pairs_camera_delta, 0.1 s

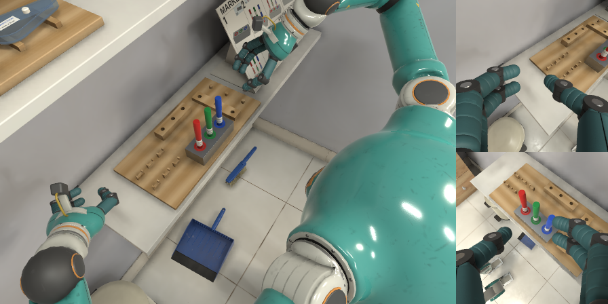R 39 -183 766, -64 55 54, -22 -80 56, 49, tips 0 -34 146, 12 32 147, -12 33 147. L -276 87 637, -20 -32 93, 97 -20 14, 29, tips 0 24 145, 12 -23 146, -12 -22 146. Base. Camera 790, -2 -57 -82

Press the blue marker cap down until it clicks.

R: position x=+7 y=+1 z=+0 rotation rx=+0.1 ry=+0.3 rz=-0.4 grip=+1 thumb thumb_x=+0 thumb_y=+0 thumb_z=+0 index index_x=+0 index_y=+0 index_z=+0 middle middle_x=+0 middle_y=+0 middle_z=+0 | L: position x=+0 y=+0 z=+1 rotation rx=-0.1 ry=+0.0 rz=+0.0 grip=+1 thumb thumb_x=+0 thumb_y=+0 thumb_z=+0 index index_x=+0 index_y=-1 index_z=+0 middle middle_x=+0 middle_y=+0 middle_z=+0 | base forward=+0 left=+0 turn_left=+0.0
